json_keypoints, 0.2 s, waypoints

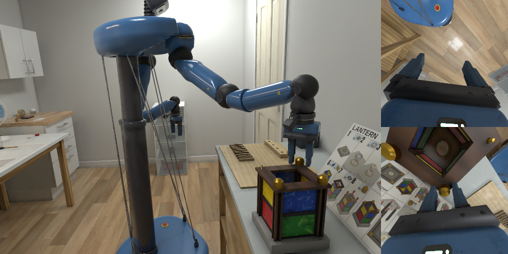R 122 -859 207, 0 0 -100, -41 91 0, 38. L 271 244 41, 0 0 -100, 0 100 0, 94. Base. Camera -539 -1325 512, 49 84 -24, 85 -52 -5
{"right": {"points": [121.2, -859.1, 327.3, 133.4, -885.5, 207.4, 109.7, -832.4, 207.3]}, "left": {"points": [270.7, 244.2, 160.7, 271.1, 301.1, 40.7, 270.6, 187.1, 40.8]}, "base": [0.0, 0.0, 0.000]}

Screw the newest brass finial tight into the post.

{"right": {"points": [121.5, -859.3, 327.6, 125.9, -868.3, 207.6, 117.7, -849.9, 207.6]}, "left": {"points": [270.8, 244.2, 160.7, 271.2, 301.1, 40.6, 270.7, 187.1, 40.7]}, "base": [0.1, 0.2, 0.000]}
